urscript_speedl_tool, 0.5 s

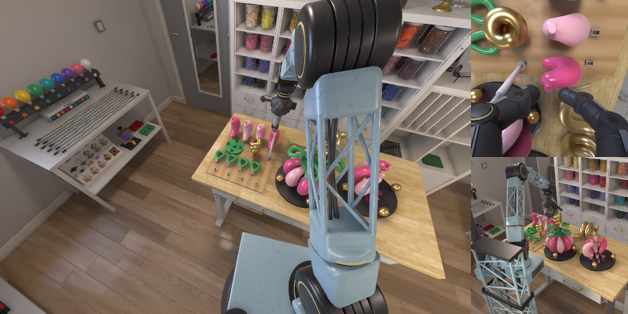R 213 635 695, 0 100 2, 38 -2 92, 24, tips 0 -25 176, 30 124 157, 0 22 178, -30 122 159. Base. Camera 848, 0 79 61, 100 0 0

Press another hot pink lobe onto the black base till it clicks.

speedl(in_tool([0.000, -0.002, 0.042, 0.00, 0.00, 0.02]), a=5)
rq_move(238)
set_thumb([0.000, 0.014, 0.000])
set_index([0.000, 0.000, 0.000])
set_middle([0.000, -0.016, 0.001])
set_ring([0.000, -0.002, 0.002])
set_base([0.000, 0.000, 0.000])
